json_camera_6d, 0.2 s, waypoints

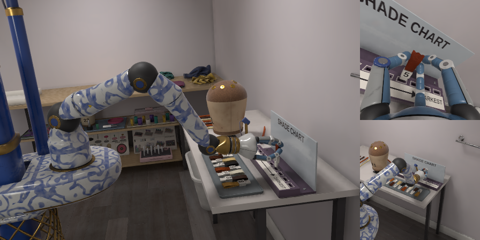R 347 96 1189, 99 4 14, 12 31 -94, 21, tips 0 -30 147, 10 7 147, -10 7 147. Camera 578, -8 -95 -29
{"arm": {"position": [0.347, 0.096, 1.189], "rotation": [0.082, -0.950, -0.301, 0.120, 0.309, -0.943], "gripper": 0.021, "thumb": [0.000, -0.030, 0.147], "index": [0.010, 0.007, 0.147], "middle": [-0.010, 0.007, 0.147]}}

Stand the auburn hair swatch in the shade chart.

{"arm": {"position": [0.339, 0.095, 1.188], "rotation": [-0.031, -0.953, -0.303, 0.128, 0.297, -0.946], "gripper": 0.006, "thumb": [0.000, -0.024, 0.146], "index": [0.010, 0.004, 0.146], "middle": [-0.010, 0.003, 0.146]}}
